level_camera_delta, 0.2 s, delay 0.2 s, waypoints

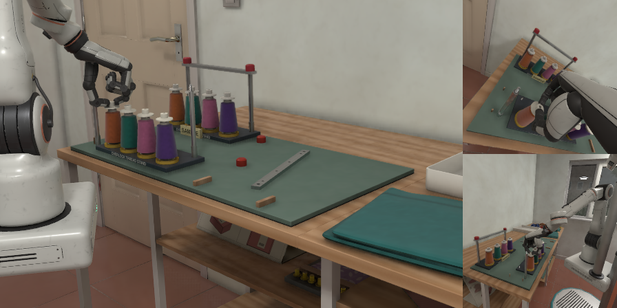R -329 334 1632, 2 100 3, 86 -4 51, 1, tips 24 51 153, 26 82 155, 9 64 89, -15 61 80, -31 60 72. Base. Camera 466, -1 28 96, 100 3 0

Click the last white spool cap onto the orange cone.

R501497498499500500499t502513495i503487494m500500501r500500500l501500500 B500500500
